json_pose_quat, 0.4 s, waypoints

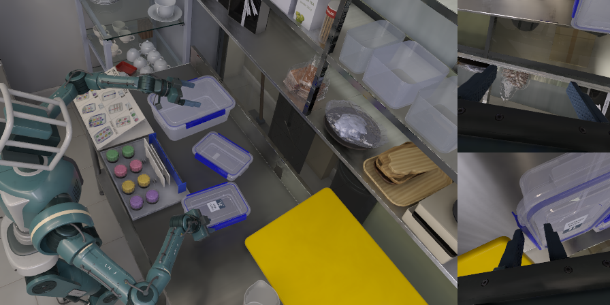R 546 -280 80, 67 11 -73, 7 98 21, 32. L 697 176 327, 90 -24 -37, 26 97 -1, 110. Base. Camera 53 -965 1508, 40 52 -76, 86 -49 11
{"right": {"position": [0.546, -0.280, 0.080], "rotation": [0.355, 0.072, 0.928, 0.086], "gripper": 0.032}, "left": {"position": [0.697, 0.176, 0.327], "rotation": [0.555, 0.103, 0.822, -0.078], "gripper": 0.110}, "base": [0.000, 0.000, 0.000]}

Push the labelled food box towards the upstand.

{"right": {"position": [0.545, -0.283, 0.077], "rotation": [0.351, 0.072, 0.930, 0.081], "gripper": 0.010}, "left": {"position": [0.697, 0.175, 0.327], "rotation": [0.554, 0.104, 0.823, -0.077]}}
